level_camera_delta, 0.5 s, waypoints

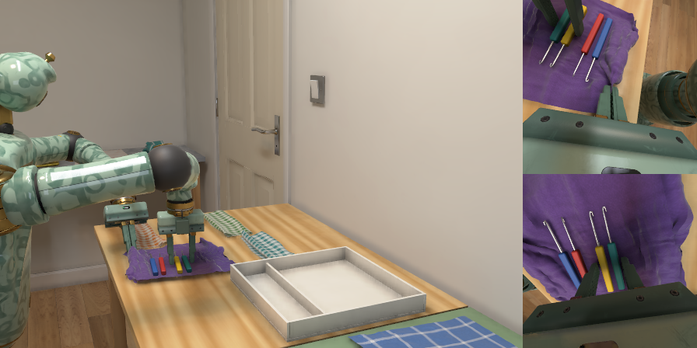R -205 502 1319, -1 100 -1, 96 1 26, 40. L -346 497 1382, 24 79 -56, -92 -1 -40, 2. Base. Camera 521, 0 21 98, 100 1 0

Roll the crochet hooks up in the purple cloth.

R500503500500500500495 L500500500500500500502 B500500500
